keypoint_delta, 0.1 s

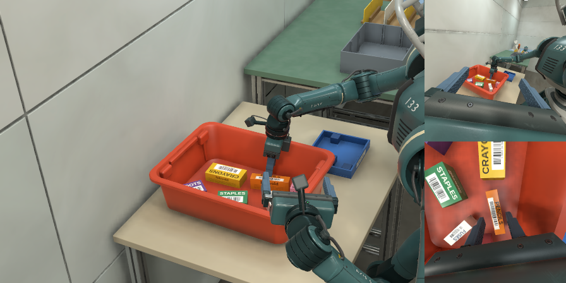R 96 1108 1554, -15 99 4, 25 0 97, 46. L 113 759 1010, 1 7 100, 99 16 -2, 110. Base. Camera 1193, -4 54 84, 100 7 0

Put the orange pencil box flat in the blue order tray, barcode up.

R499512501500500501502500500 B500500500
